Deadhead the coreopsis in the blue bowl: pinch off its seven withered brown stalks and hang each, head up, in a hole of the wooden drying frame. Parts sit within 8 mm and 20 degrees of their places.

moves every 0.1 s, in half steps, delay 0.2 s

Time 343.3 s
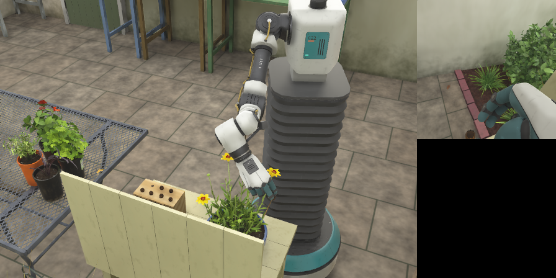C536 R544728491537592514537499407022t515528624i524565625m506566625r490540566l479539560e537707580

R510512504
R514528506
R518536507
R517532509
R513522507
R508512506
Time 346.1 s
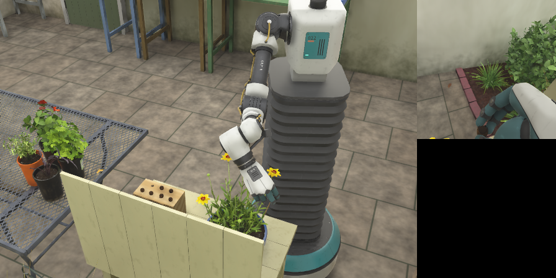C536 R547737493537592515537500407007t515534624i524557625m506556625r491540560l479539555e539711582

Ri498493497l500501498
Rr500501499
Rr500501499l500501499
hold
R501494501
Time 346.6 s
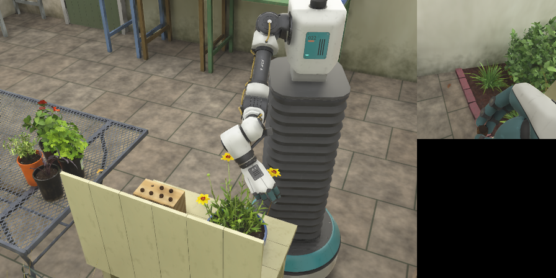C536 R548735492536592514538499407007t516535624i523557625m506556625r490541557l478541552e540711582

R506482500r500501499
R510466499500502500500
R516438496500508500500
R520416495499516501500
R518396493497524500500
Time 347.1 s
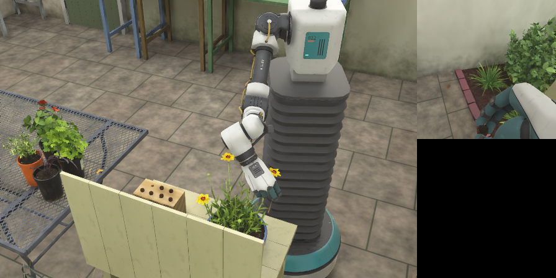C536 R549731492537592514536499407007t516535624i523557625m506556625r490542556l478541551e540710581

R509390497497528500500
R477400508496530501500
R445418518497532503500
R416448529496536501500
R402476534497538500500
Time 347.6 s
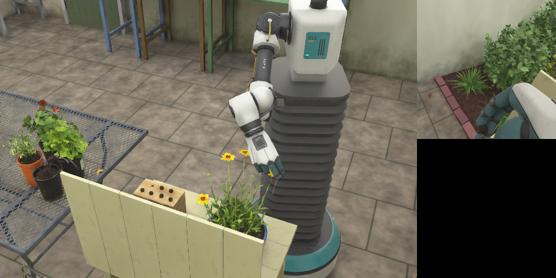C536 R548707491538593502514497401007t516535624i523557625m506556625r490542556l478541551e543707578

R398498538497538500500
R403504538496538501500
R410510537496538501500
R412514538497538503500i499493498m499491496r499501500
R413518540497538503500
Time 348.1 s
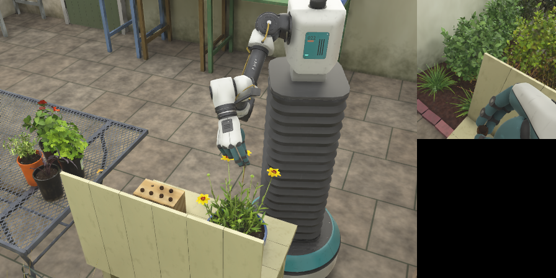C536 R523703499536593487481493402007t516535624i523557625m506556625r490542556l478541551e527711587

R417520541496538501500
R420522544496538501500
R424522546496538501500
R427524546497538503500
R429526547496538501500
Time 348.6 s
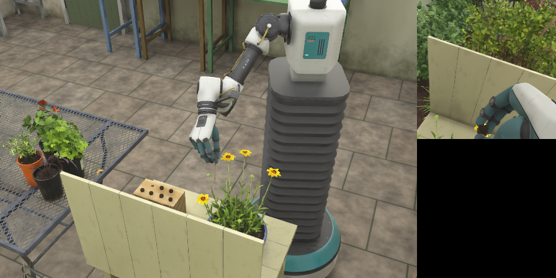C536 R500709508528592473449490414006t516535624i524557625m506556625r489543556l478541551e511715605

R429530550496538501500t500515495m500491495
R431530553496538501500
R433534554497538503500
R433536557497538503500
R434540559496538501500
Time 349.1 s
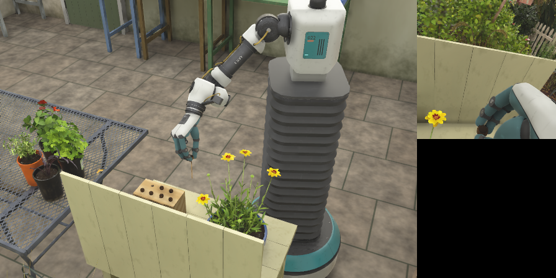C536 R481717520516591462424487437007t516535624i524557625m507555625r489543556l478541551e497714625

R434542561496538501500
R436544563496538501500
R436546566496540501500
R436550566496538501500
R433554568497536500500
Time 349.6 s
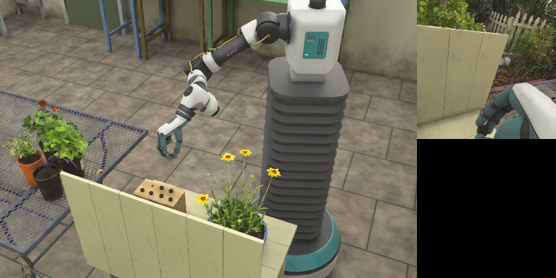C536 R462728536500590456407484466007t516534624i524557625m507555625r489543556l478541551e486703645

R433556568497534500500
R434556564497532500500
R444564554497528500500
R460566542499522501500
R481556524499514501500
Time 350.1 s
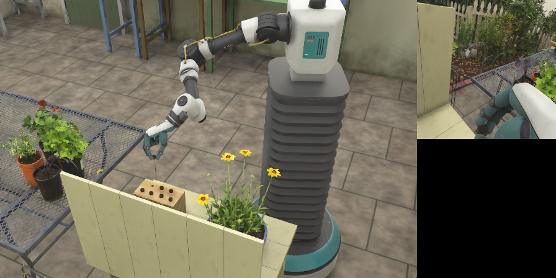C536 R444743553487589455402483495007t516534624i524557625m507555625r489543556l478541551e479689655

R496538507499508501500
R501518499
hold
hold
hold
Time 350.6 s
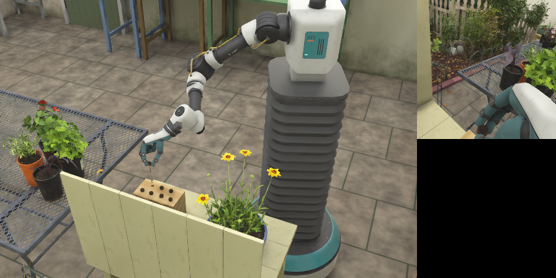C536 R440754557482588456402482505007t516534624i524557625m507555625r489543556l478541551e488705656

hold
hold
R503496497
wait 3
R504508513499500499500
R505518523496500499500
